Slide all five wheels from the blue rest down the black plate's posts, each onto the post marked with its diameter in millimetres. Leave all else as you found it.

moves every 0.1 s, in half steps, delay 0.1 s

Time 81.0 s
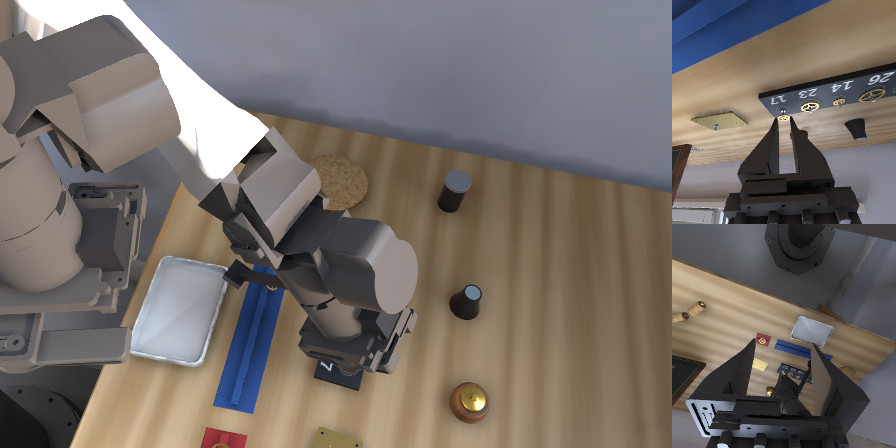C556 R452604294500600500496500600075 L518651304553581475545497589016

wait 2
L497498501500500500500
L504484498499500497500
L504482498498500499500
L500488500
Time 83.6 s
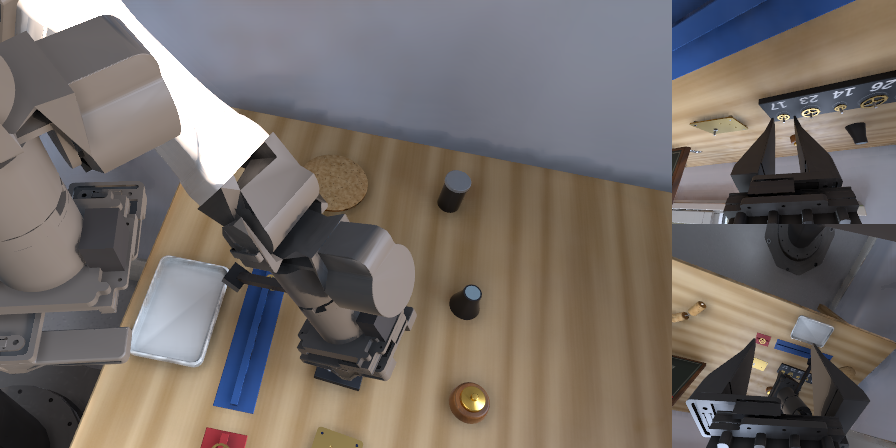C556 R452604294500600500496500600075 L518652305553581476545498589026

L475462515500502504500
L461462526499504509500
L447466539499504513500
L437470551497506517500
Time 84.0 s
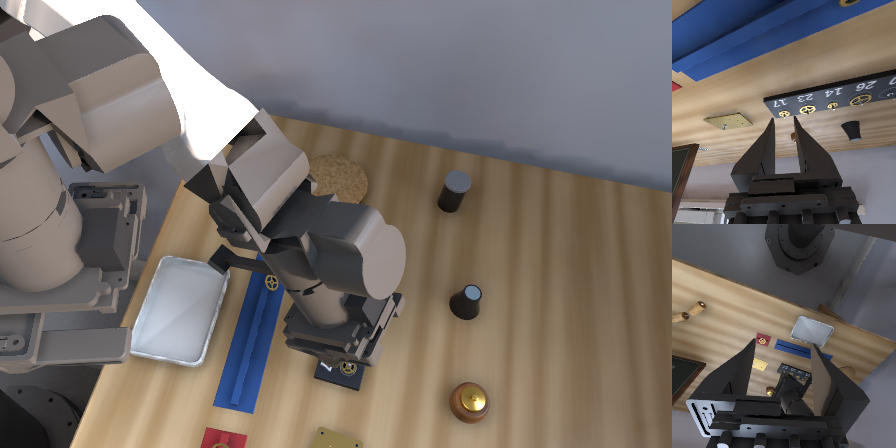C556 R452604294500600500496500600075 L513648308549583475546499589026

L425480565497508524500
L420490574497508528500
L427498573499510534500
L439504569499512537500
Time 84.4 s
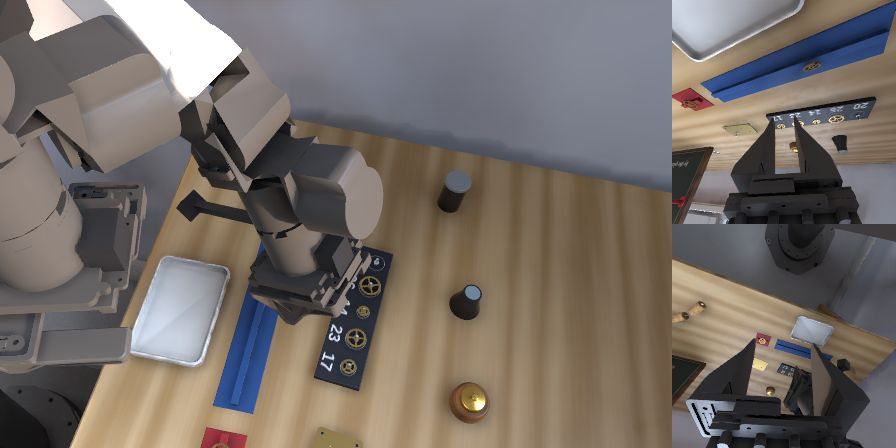C556 R452604294500600500496500600075 L501645319536589472549507587026

L463516559500512539500
L483524548499512541500
L516530528499510537500
L526532515500508532500
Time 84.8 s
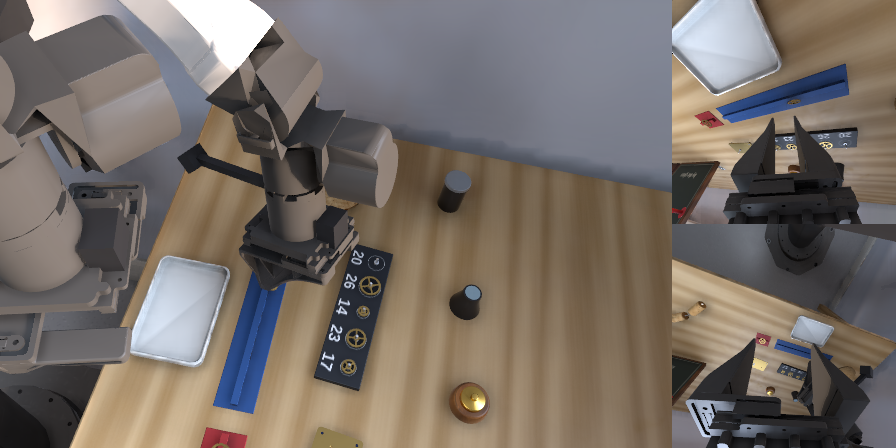C556 R452604294500600500496500600075 L495648328512595470552519583026

L515526511
L496522511
L486512512500502507500
L493510505
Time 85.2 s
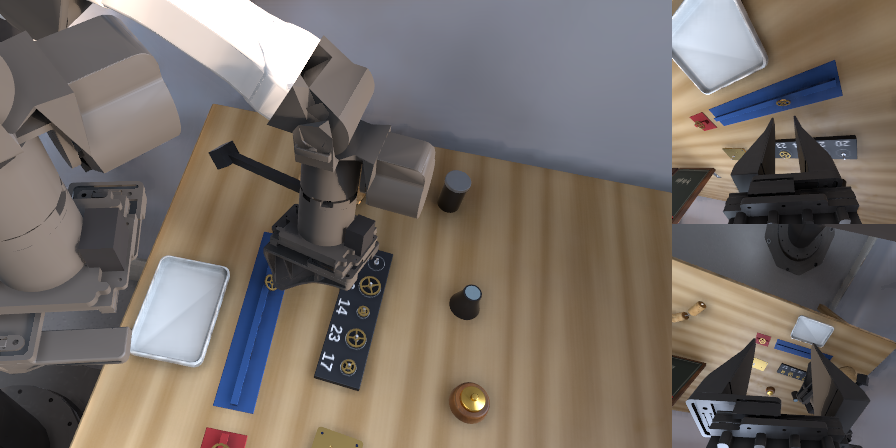C556 R452604294500600500496500600075 L499651330502595470552524582026

hold
hold
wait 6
L486514501
L479520500502500504500
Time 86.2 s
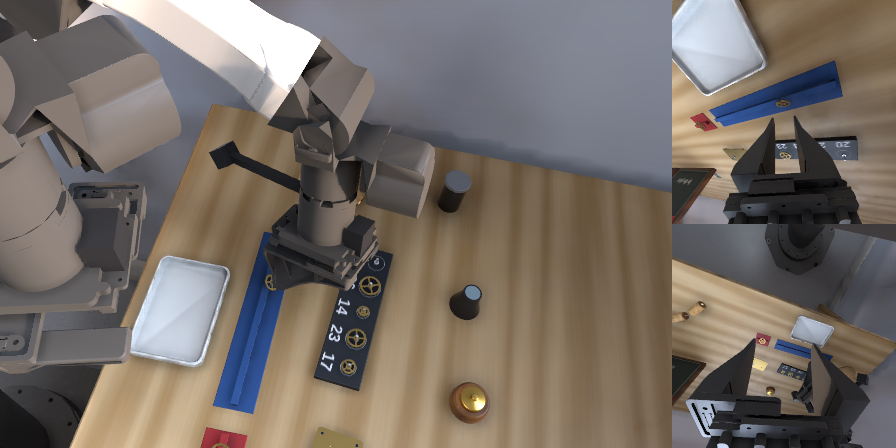C556 R452604294500600500496500600075 L498651329502595470553525581026

L479520504502498504500
L487510502
L495500497
hold
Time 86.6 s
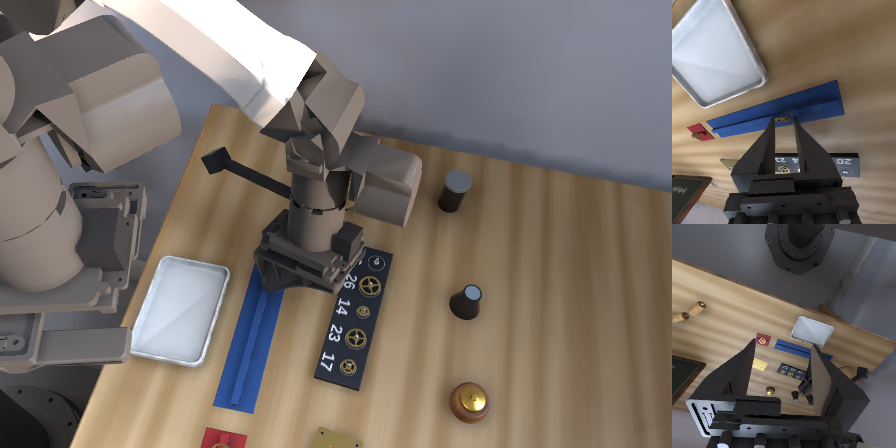C556 R452604294500600500496500600075 L495655330500596471551525582026

L499498497500500500500
hold
hold
hold
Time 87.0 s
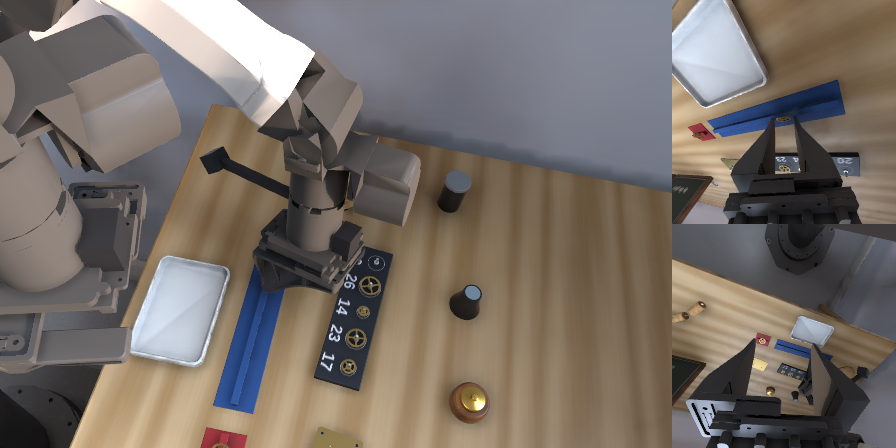C556 R452604294500600500496500600075 L495655330500596471552525582026

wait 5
L501504498500498500500
L500510500501496503500
L496516500501496503500
L493520500
L493520500
hold
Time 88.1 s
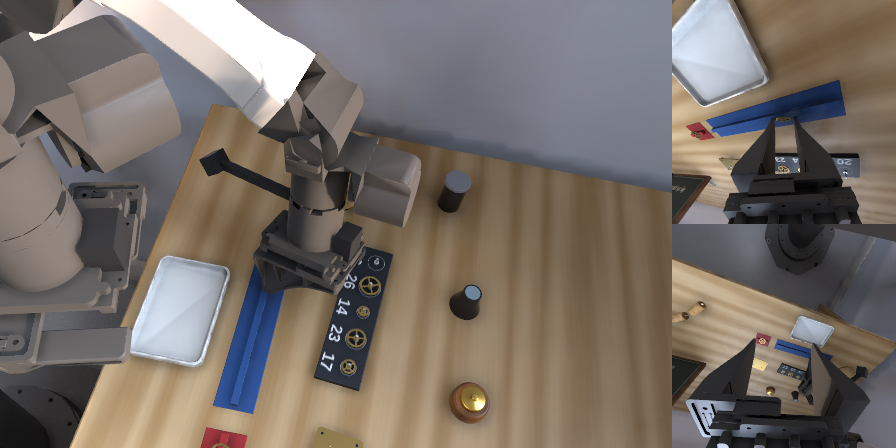C556 R452604294500600500496500600075 L495656330500596471550525583026

hold
L494520503
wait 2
L496514500501500503496
L497508501
L501506503500498500496
L498508499500498500496
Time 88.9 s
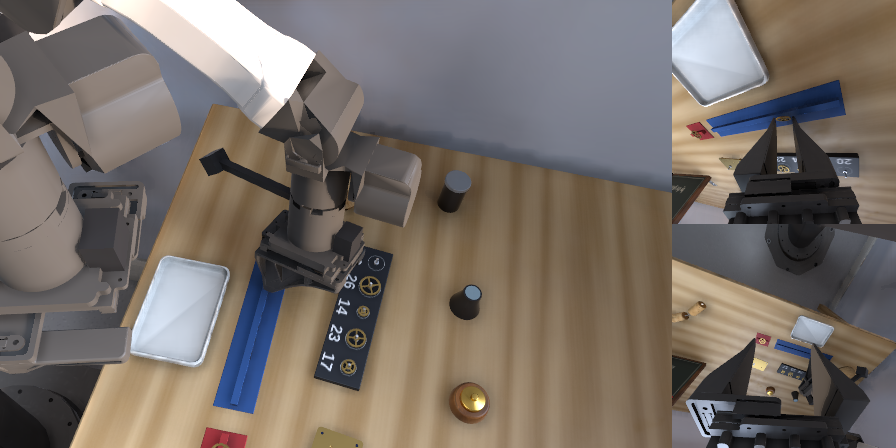C556 R452604294500600500496500600075 L495655331500596471550525583020

L497508498500500500496
hold
L498510503499500502496
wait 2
L504490500501498498500
L515472506500498493500
L532462509499496481500
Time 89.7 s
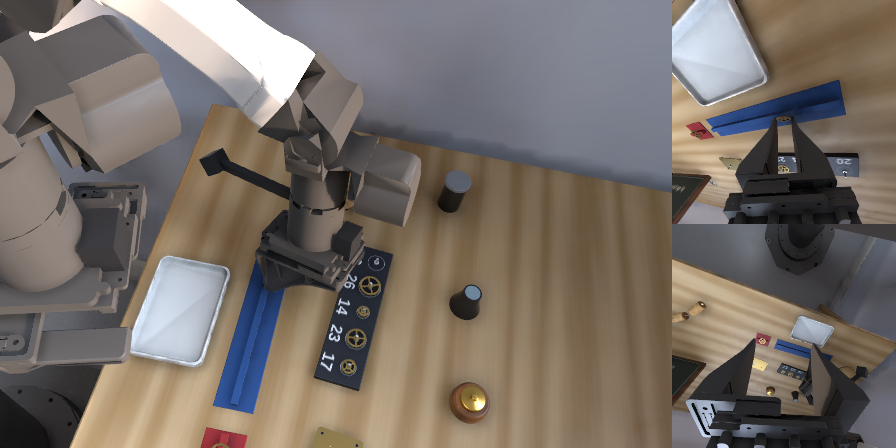C556 R452604294500600500496500600075 L495655331500596471550525583019

L551456511497494470500
L568460514495492460500
L578466518494490455500
L577474519494490455500
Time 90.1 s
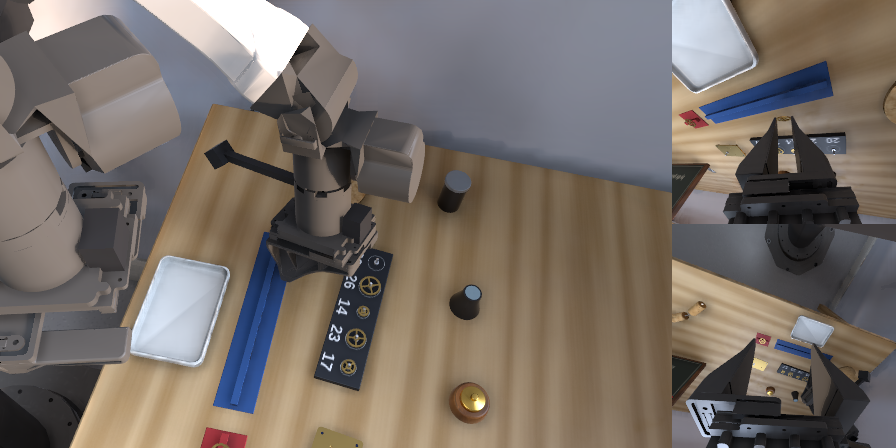C556 R452604294500600500496500600075 L502650332514594470550519584019

L575482518494490455500
L572488519496490456500
L572490519496490456500
L573492522497490459500
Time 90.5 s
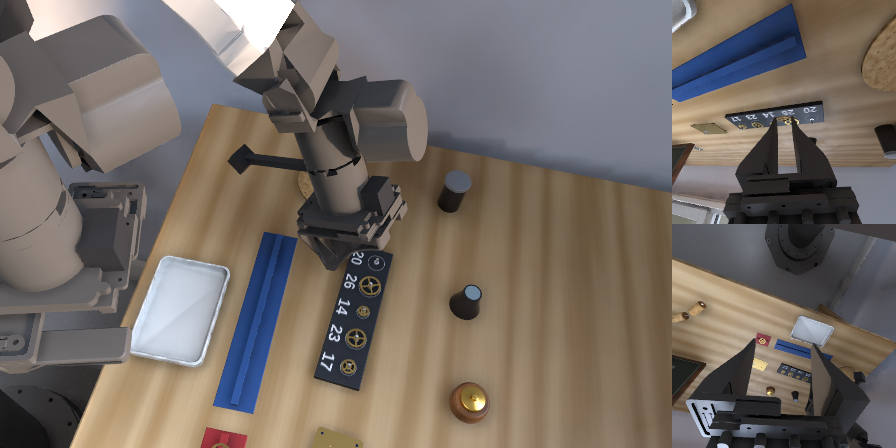C556 R452604294500600500496500600075 L515647335540586469549508587019

L570496523495492460500
L557504517498494471500
L540514512
L519522507501500494500
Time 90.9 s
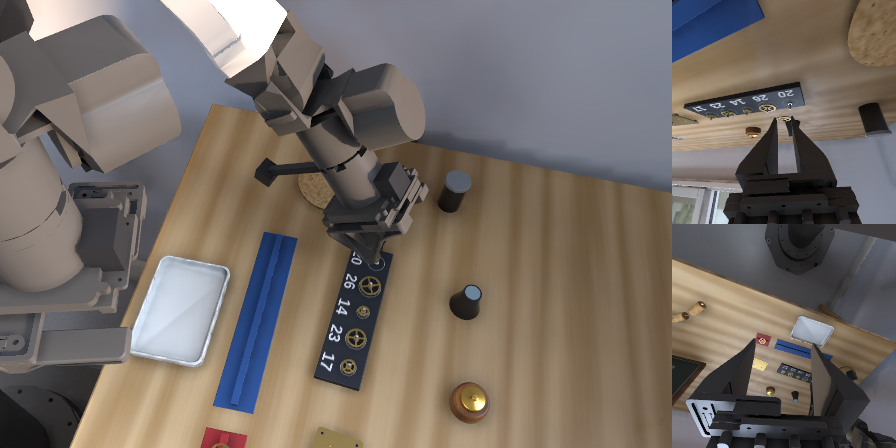C556 R452604294500600500496500600075 L526647339560574470546500589019

hold
hold
hold
hold
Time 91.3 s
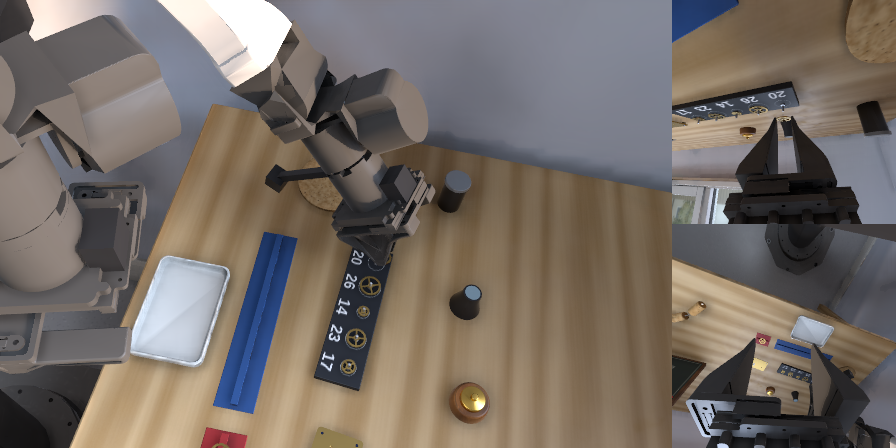C556 R452604294500600500496500600075 L528649339562573470546498589019

hold
hold
L494514503503502502500
L489518503506504506500
L489520507506504506500
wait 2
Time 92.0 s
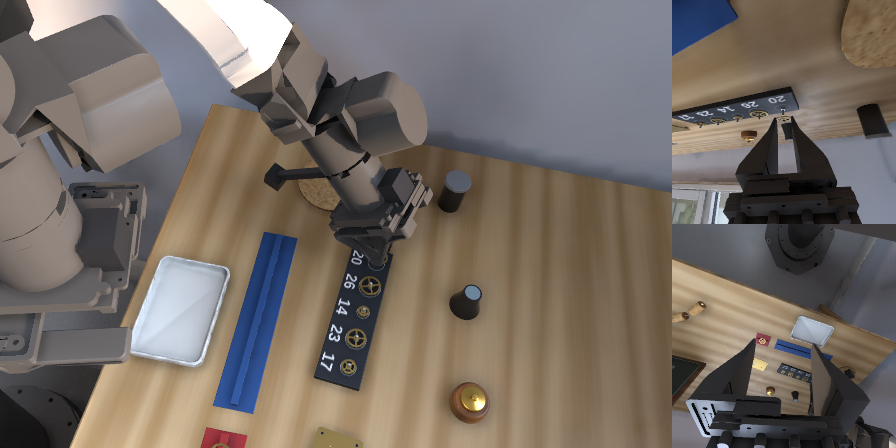C556 R452604294500600500496500600075 L527650339560574470548497588019

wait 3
L493512500501500503500
L492514502500500504500
L491518504
L488520500501500505500
hold
hold
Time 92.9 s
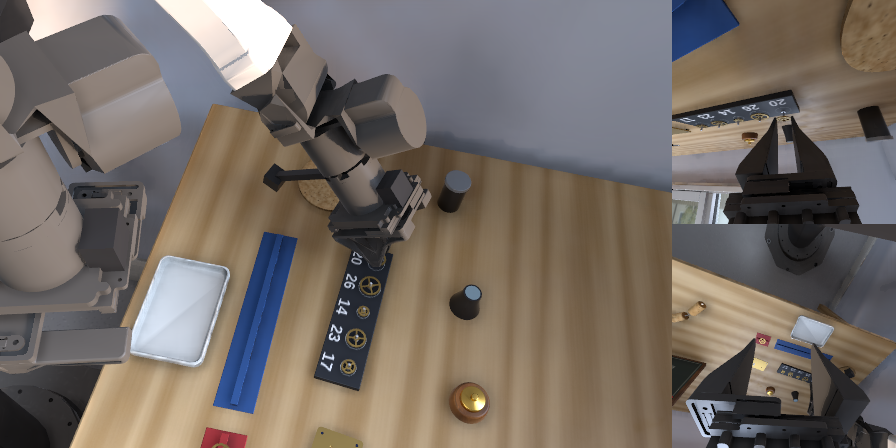C556 R452604294500600500496500600075 L527651339559575470548497588019

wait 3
L497502501499500502500
L503492499498500499500
L501492498501502498500
L498494499
L496504502502500501500
L494516503502500504500
L494516503
hold
hold
L499502502500500500500
L504490500499500497500
L502490497
L499494497501502498500
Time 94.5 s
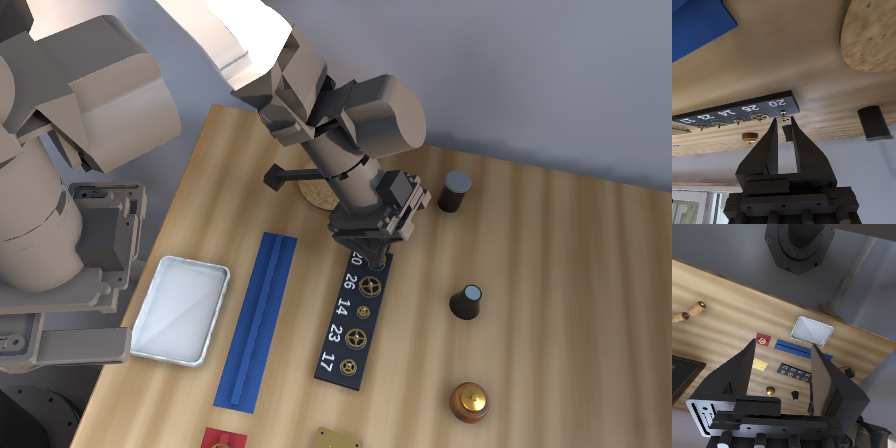C556 R452604294500600500496500600075 L527651339560574470548497588019

L498504503502502501500
L494514506503502502500
L493514500
L494514506501500503500
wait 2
L498500499500500500500
L501490498499500497500
L503490502
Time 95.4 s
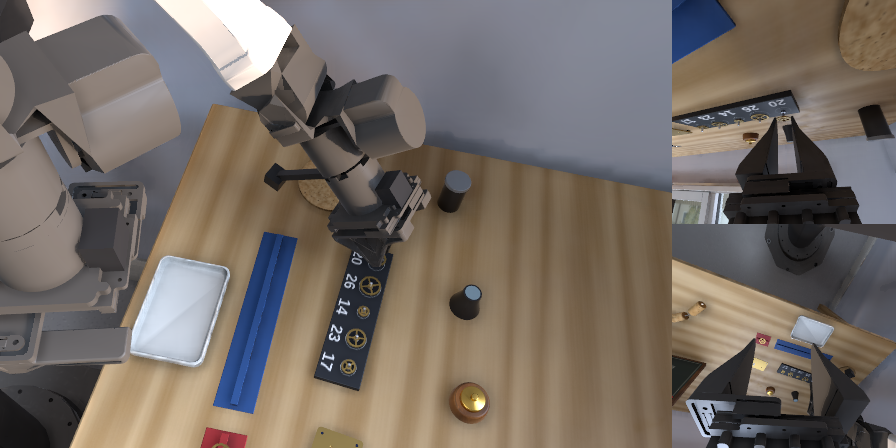C556 R452604294500600500496500600075 L527651339560574470549496587019

L501492503500500500500
L497504501501500503500
L494512503502500504500
L494514503
hold
L493514500
hold
L495512504
L501500503500500500500
L508488502499500497500
L506486497
hold
L505488499499500497500
L508486498
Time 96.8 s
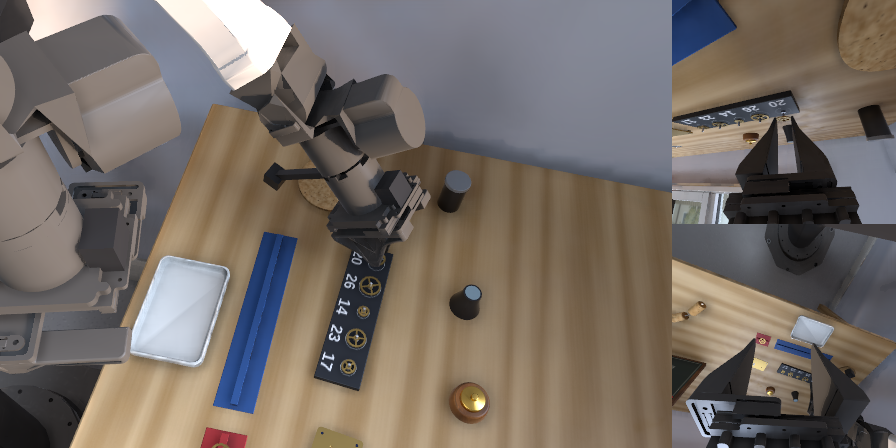C556 R452604294500600500496500600075 L527651339560574470549496587019

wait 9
L505488499
L501500498500500500500
L498512499
L498512503
L498510499499500502500
L494512499501500503500
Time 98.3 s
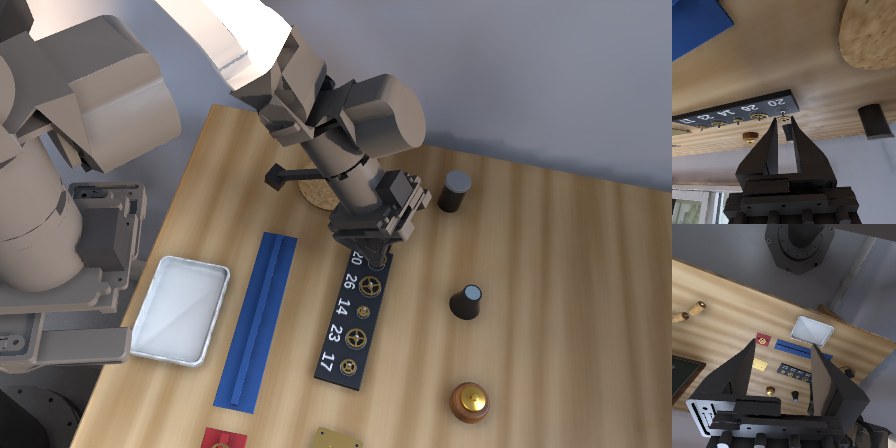C556 R452604294500600500496500600075 L527651339560574470549496587019

L494512499
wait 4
L502500501500500500500
L505488499499500497500
L505488496
L502490501500500500500
L496502502501500503500
L494512503501500503500
L494512499501500503500
L494512503
hold
hold
L500498500500500500500
L505486499499500497500
L504484498
L503488502
L498500499500500500500
L496510500501500503500
L498510503
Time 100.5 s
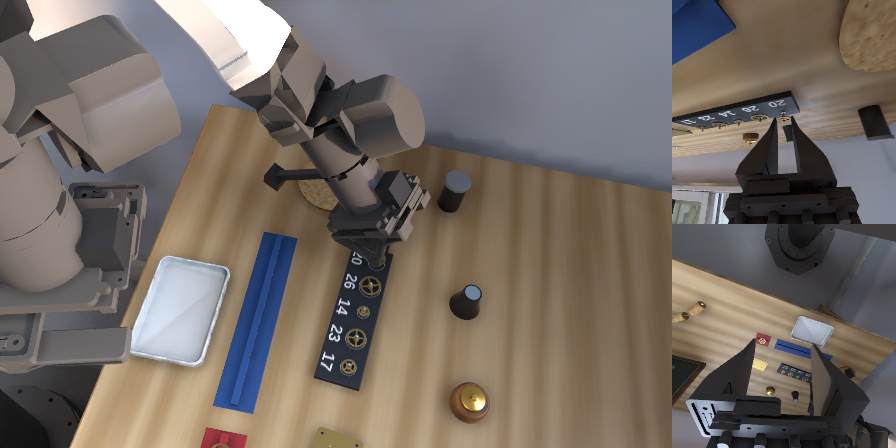C556 R452604294500600500496500600075 L527651339560574470549496587019

L498510503
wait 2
L500510500
L501512498500500500500
L503514502
L503512502
hold
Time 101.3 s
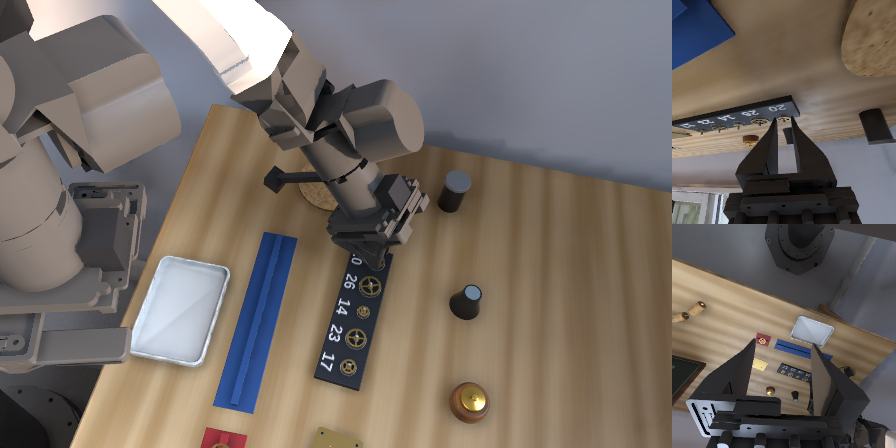C556 R452604294500600500496500600075 L527653340560574470549496587019

L501504498
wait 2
L500504500500500500510
L500502500
L501502498
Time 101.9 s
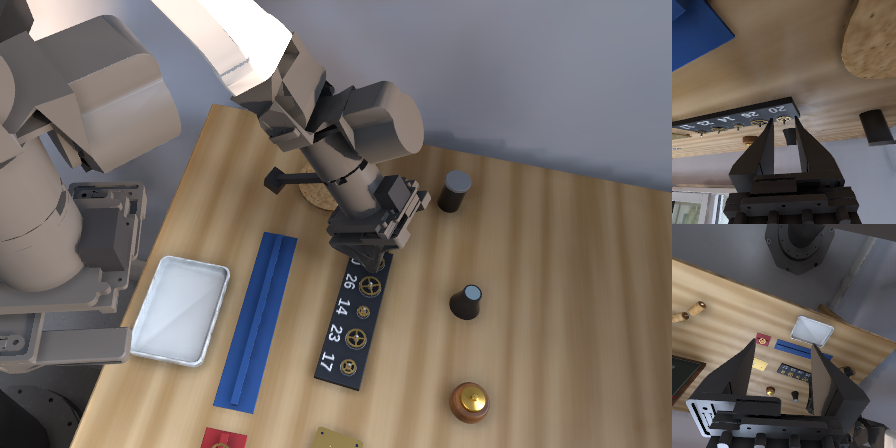C556 R452604294500600500496500600075 L527653339560574470549496587029

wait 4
L502484501
L503466502500498500540
L505444507498496499540
L510426515499492497540
L516414532500490496521
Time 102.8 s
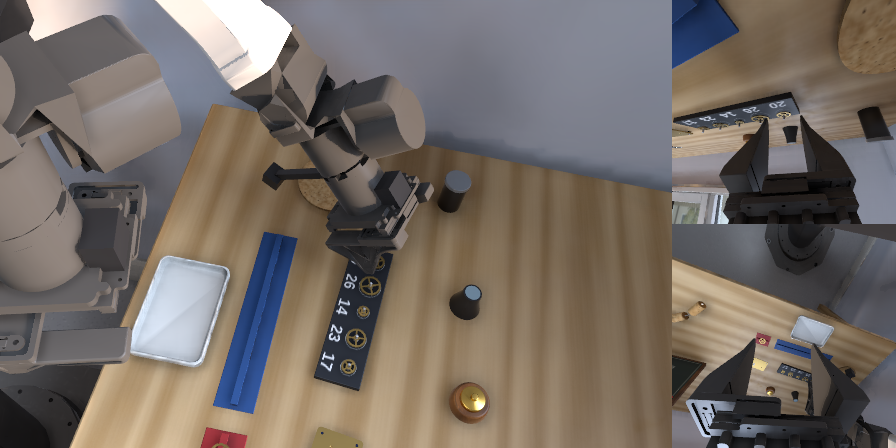C556 R452604294500600500496500600075 L527650340559575470548497588055

L518414548499488497500
L519426555498488499500
L517440554498490499500
L512456542
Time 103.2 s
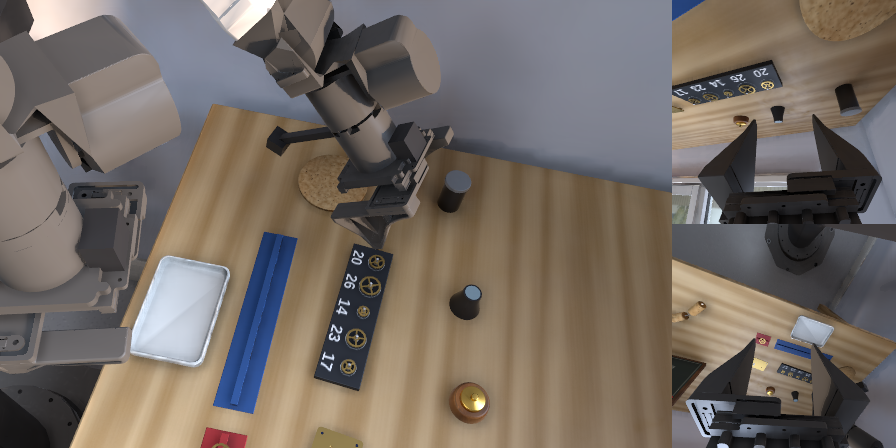C556 R452604294500600500496500600075 L529637346562574474543496590075

L508468530
L506476517501500498500
hold
hold
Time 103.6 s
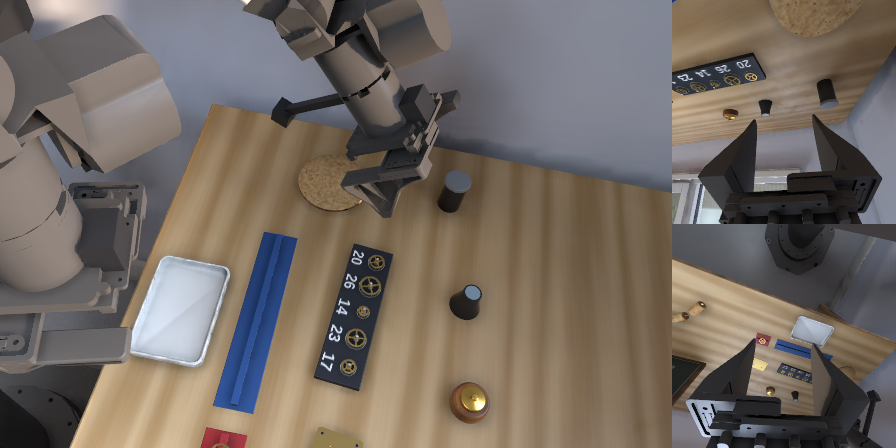C556 R452604294500600500496500600075 L530632352562574475541496591075

hold
hold
hold
hold
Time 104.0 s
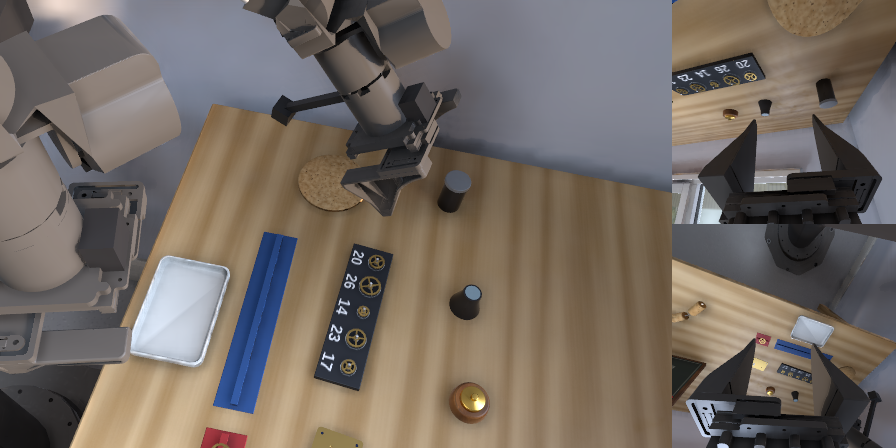C556 R452604294500600500496500600075 L530632352562574475541496591075

hold
hold
hold
hold
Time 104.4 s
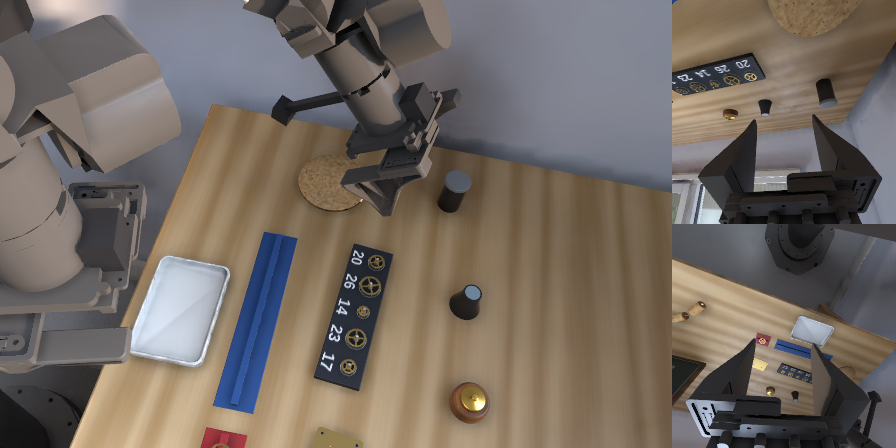C556 R452604294500600500496500600075 L530632352562574475541496591075

done
